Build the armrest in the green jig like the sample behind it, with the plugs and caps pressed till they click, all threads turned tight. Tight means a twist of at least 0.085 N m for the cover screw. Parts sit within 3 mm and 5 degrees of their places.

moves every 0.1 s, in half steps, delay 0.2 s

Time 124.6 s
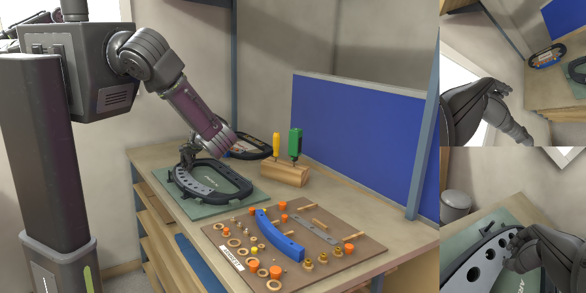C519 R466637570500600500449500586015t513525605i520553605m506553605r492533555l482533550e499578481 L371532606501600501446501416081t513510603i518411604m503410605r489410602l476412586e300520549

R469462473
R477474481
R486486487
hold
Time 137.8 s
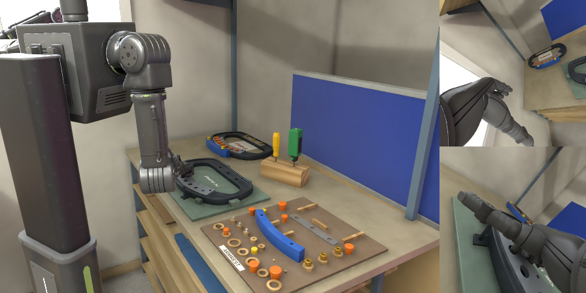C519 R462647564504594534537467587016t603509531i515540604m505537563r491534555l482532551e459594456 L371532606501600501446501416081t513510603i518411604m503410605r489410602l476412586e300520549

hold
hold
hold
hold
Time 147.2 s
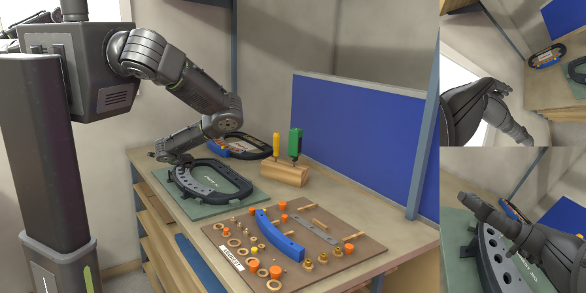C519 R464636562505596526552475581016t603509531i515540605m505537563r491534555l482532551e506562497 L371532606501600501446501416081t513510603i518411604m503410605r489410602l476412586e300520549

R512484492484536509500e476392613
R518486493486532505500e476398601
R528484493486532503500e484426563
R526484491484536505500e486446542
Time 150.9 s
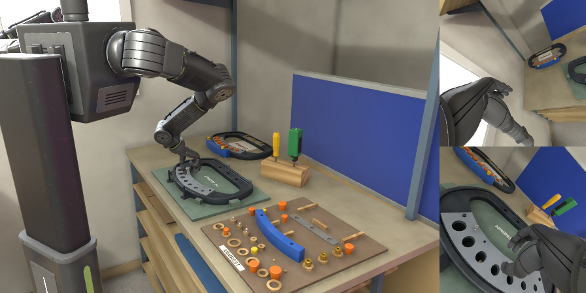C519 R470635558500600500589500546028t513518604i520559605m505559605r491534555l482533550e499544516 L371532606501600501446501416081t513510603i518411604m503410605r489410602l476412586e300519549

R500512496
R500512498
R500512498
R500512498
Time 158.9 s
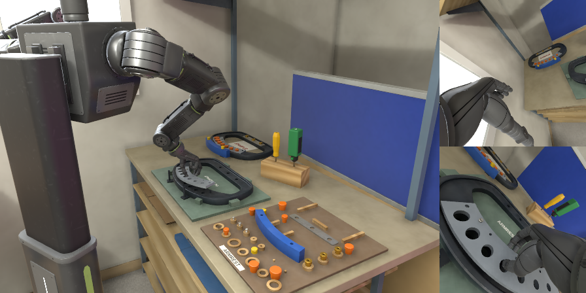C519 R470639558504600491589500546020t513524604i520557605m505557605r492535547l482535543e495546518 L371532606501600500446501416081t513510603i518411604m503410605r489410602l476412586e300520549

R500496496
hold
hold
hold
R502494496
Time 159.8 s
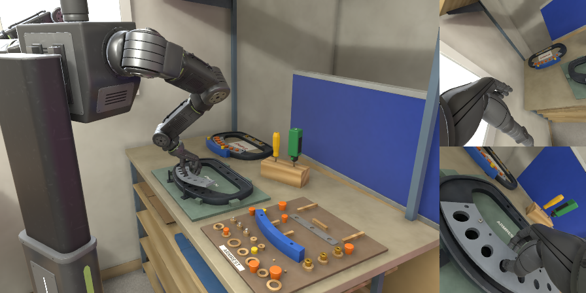C519 R470638558505600491589500546020t513524604i520557605m505557605r492535547l482535543e495546518 L371532606501600501446501416081t513510603i518411604m503410605r489410602l476412586e300520549

hold
hold
R500498498502500502500
R500498496506500502500
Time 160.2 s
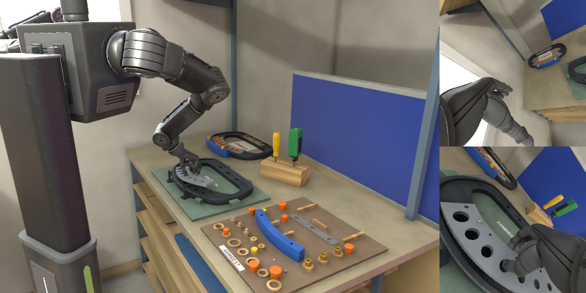C519 R470638558505600491589500546020t513524604i520557605m505557605r492535547l482535543e495546518 L371532606501600501446501416081t513510603i518411604m503410605r489410602l476412586e300520549

R500498496508500504500
R502498494510500504500
R502498494512502506500
R502498494512502506500
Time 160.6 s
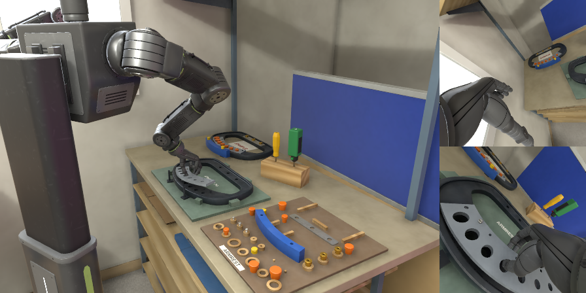C519 R470638558503600494589500546020t513524604i520557605m505557605r492535547l482535543e496546517 L371532606501600501446501416081t513510603i518411604m503410605r489410602l476412586e300519549

R502498494512500506500
R502498494512500506500
R502498494510500504500
hold
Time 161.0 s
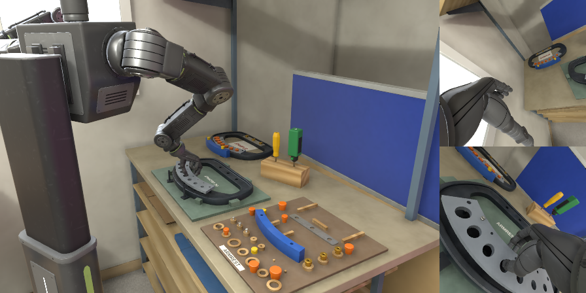C519 R470638558500600500589500546020t513524604i520557605m505557605r492535547l482535543e498546516 L371532606501600501446501416081t513510603i518411604m503410605r489410602l476412586e300519549

R500498496504500502500
hold
hold
hold
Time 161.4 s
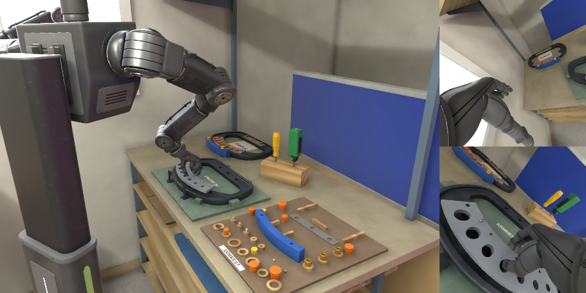C519 R470638558498600503589500546020t513524604i520557605m505557605r492535547l482535543e499546515 L371532606501600501446501416081t513510603i518411604m503410605r489410602l476412586e300520549

R516494507498500496500
R529490515496498494500
R545490524496498494500
R555494526t502523492i498486496m500486494r500501499
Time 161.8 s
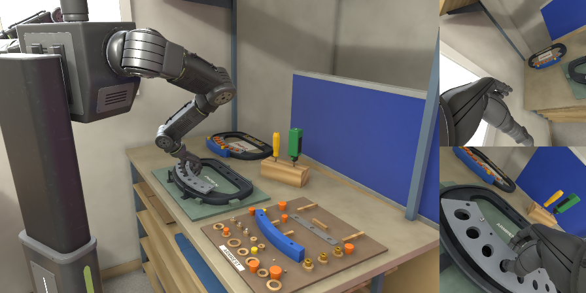C519 R472638558499600503589499546020t513524604i520557605m505557605r492535547l482535543e500546515 L371532606501600501446501416081t513510603i518411604m503410605r489410602l476412586e300520549

R561496528e521500485
R563498528e523504481
R563500528t503525491i499487496e521510479
R561504526e519516477
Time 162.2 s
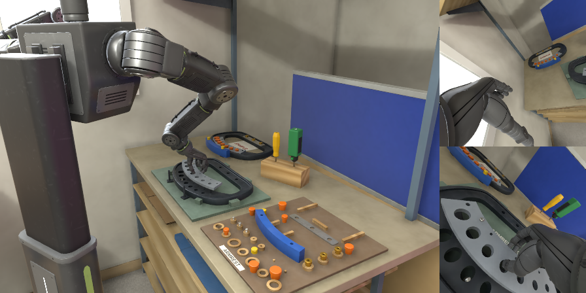C519 R479637562501600501589499547020t512523604i519556605m505556605r492536547l482535542e502545513 L371532606501600500446501416081t513510603i518411604m503410605r489410602l476412586e300520549

R547514520
R534526513
R518534505e488536490
R508538502e487540485
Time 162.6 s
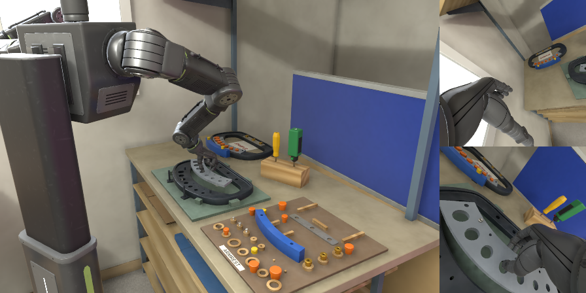C519 R488639567501600501589499546020t513523604i520555605m506556605r492536547l482535542e504547510 L371532606501600501446501416081t513510603i518411604m503410605r489410602l476412586e300520549

R502534498e484540487
R500526498
R500520496
R500516496
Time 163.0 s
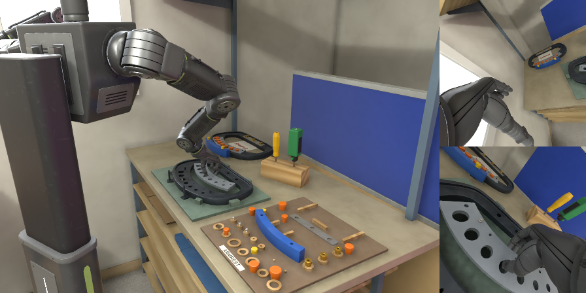C519 R489644568501600501589499546020t513523604i520555605m506556605r492536547l482535542e502553509 L371532606501600501446501416081t513510603i518411604m503410605r489410602l476412586e300520549

hold
R500506498
hold
hold
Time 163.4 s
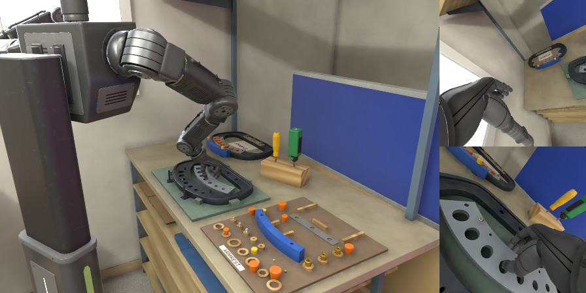C519 R489647568501600501589499547020t513523604i520555605m506556605r492536547l482535542e501555508 L371532606501600501446501416081t513510603i518411604m503410605r489410602l476412586e300520549

hold
hold
Rt501514496i499494498m500494498
Rt500499500i500499500m500499500
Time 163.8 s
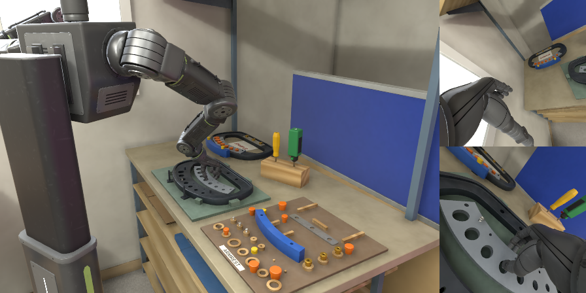C519 R489647568501600501589499546020t513523604i520555605m506556605r492536547l482535542e501555508 L371532606501600501446501416081t513510603i518411604m503410605r489410602l476412586e300520549

R502500498i500501500m500501500
Rt500499500i500502500m500502500
Rt500499500i500503500m500502500
R500498496t500498500i500503500m500503500
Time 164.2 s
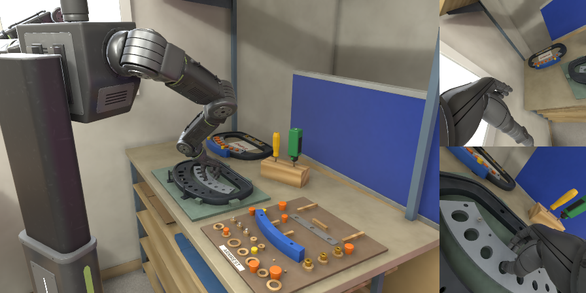C519 R489647568501600501589499547024t512520605i520557605m506557605r492536547l482535542e501555508 L371532606501600501446501416081t513510603i518411604m503410605r489410602l476412586e300520549

Ri500502500m500502500
Rt500498500i500500499m500501500r500500501l500500501
Ri500499500r500499503l501498502
Ri500500501l500499503
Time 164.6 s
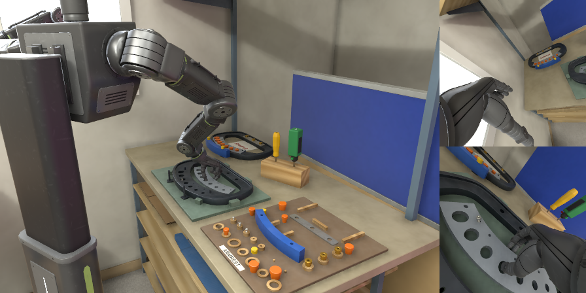C519 R489647567501600501589499547028t512518605i520559605m506560605r492536547l482535543e501555508 L371532606501600501446501416081t513510603i518411604m503410605r489410602l476412586e300520549

Rt501500500i500501501r500498506l501498504
Rt500501500r500500504l500499505
R500494498r500500503
R500484498r500500502
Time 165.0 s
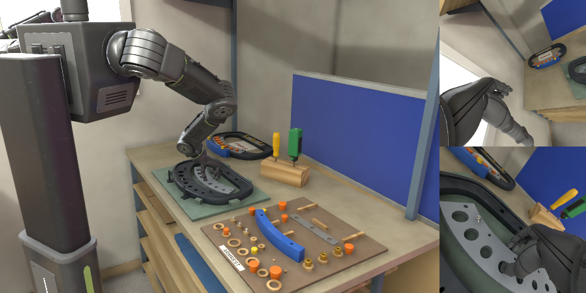C519 R489647567501600501589499547029t513518605i520560606m506560605r492534552l482533547e501555508 L371532606501600501446501416081t513510603i518411604m503410605r489410602l476412586e300520549

R500472498l500500501
R502460498l500500501
R498450498r500500501
R494442498e522464505
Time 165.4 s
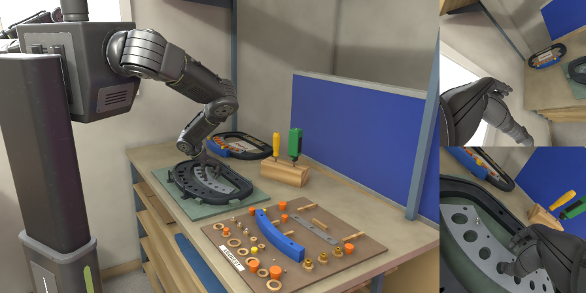C519 R489644567501600501589499547028t512519605i520560606m506560605r492534554l482532549e503553508 L371532606501600501446501416081t513510603i518411604m503410605r489410602l476412586e300520549

R488446496500492500500r500499501
R484458495500476500500
R480472493500462500500
R476482493500452500500
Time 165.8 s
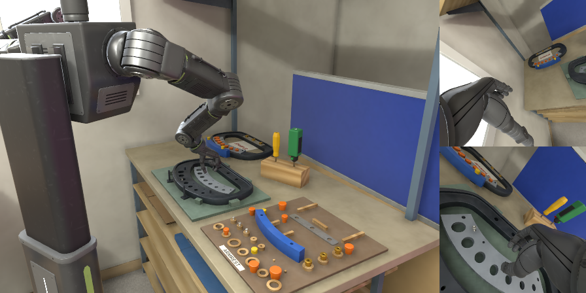C519 R488636567501600502587498550028t512519605i520560606m506560605r492534555l482532550e507548508 L371532606501600500446501416081t513510603i518411604m503410605r489410602l476412586e300520549

R472488491498448500500
R468490491498446500500e514476499
R468492491498446500500e516484493
R466492491500446500500e517496485
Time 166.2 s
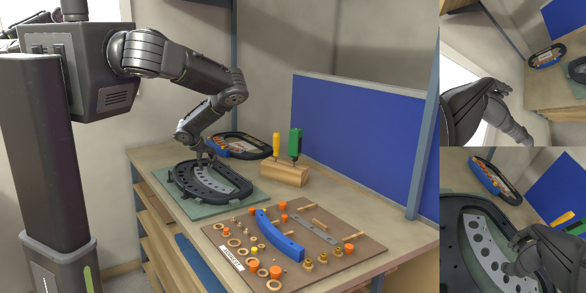C519 R484634567501600501571499570028t512519605i520560606m506560605r492533555l482532550e510544507 L371532606501600501446501416081t513510603i518411604m503410605r489410602l476412586e300520549

R466494491500446500500
R466494491500448500500
R468494491500448500500
R468492491500448500500e515496485
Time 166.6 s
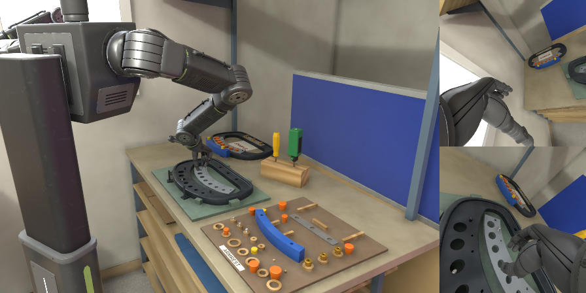C519 R478633566501600501545499589028t512519605i520560606m506560605r492533555l482532550e512543505 L371532606501600501446501416081t513510603i518411604m503410605r489410602l476412586e300520549

R468492493500446500500e515496485
R468492493500446502500e512490490
R466492493500446502500
R468492491500446500500e508488496
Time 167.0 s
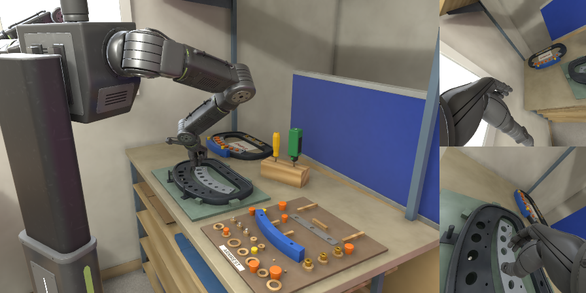C519 R474632565501600501521499598028t512519605i520560606m506560605r492533555l482532550e514542503 L371532606501600500446501416081t513510603i518411604m503410605r489410602l476412586e300520549

R466492491500446500500e506492496
R468494491500446500500
R466494491500446500500
R468494493500446500500
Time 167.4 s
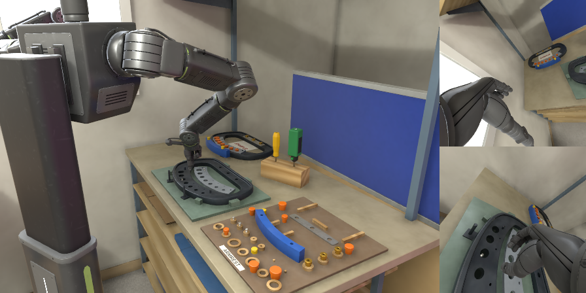C519 R468631564501600501489499599028t512519605i520560606m506560605r492533555l482532550e515540502 L371532606501600501446501416081t513510603i518411604m503410605r489410602l476412586e300520549

R466492493498448500500
R468492493498448502500
R472492493498456502500
hold
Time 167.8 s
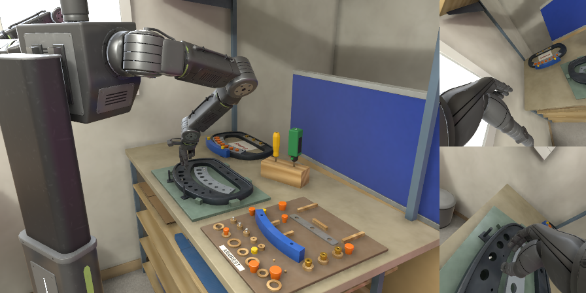C519 R463630563501600500465500594028t512519605i520560606m506560605r492533555l482532550e514536506 L371532606501600501446501416081t513510603i518411604m503410605r489410602l476412586e300520549

R492498494500486500500
R498498496
hold
hold
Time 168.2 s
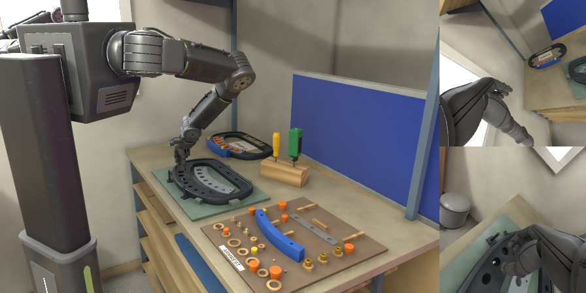C519 R461630563500600500454500589028t512519605i520560606m506560605r492533555l482532550e513534508 L371532606501600501446501416081t513510603i518411604m503410605r489410602l476412586e300520549

hold
Rt500499500i500502500
Rt500493501i499509501m499492495
Rt500483501i496519501m498484482
Rt500475499i494525499m499478467
Rt501477497i495521497m501485464
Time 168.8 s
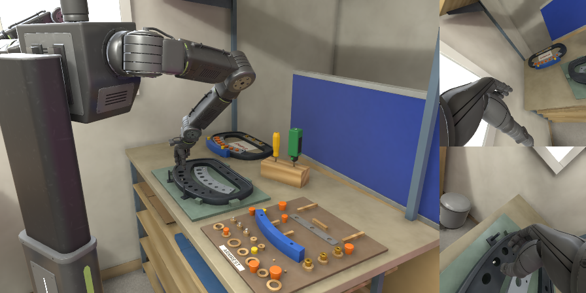C519 R461630563500600500454500589039t512509606i518573607m504548594r492533555l482532550e513534508 L371532606501600501446501416081t513510603i518411604m503410605r489410602l476412586e300520549

Ri496511497
Rt500493498m501498491
Rm500500496
Rt500499500m500500498
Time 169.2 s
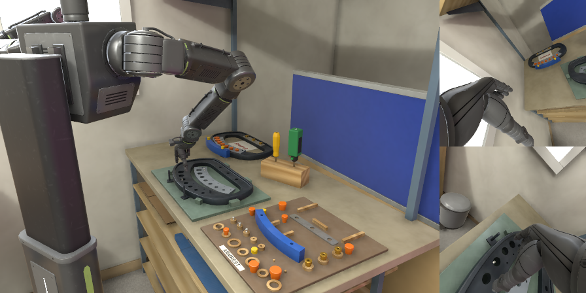C519 R461630563500600500454500589059t513490603i513587605m505536565r492533555l482532550e513534508 L371532606501600501446501416081t513510603i518411604m503410605r489410602l476412586e300520549

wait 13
R500502498t500508501i500496501
R500504498t500512498i500491497
R500506498t500515492i500488492
R500508498t500514487i500490489
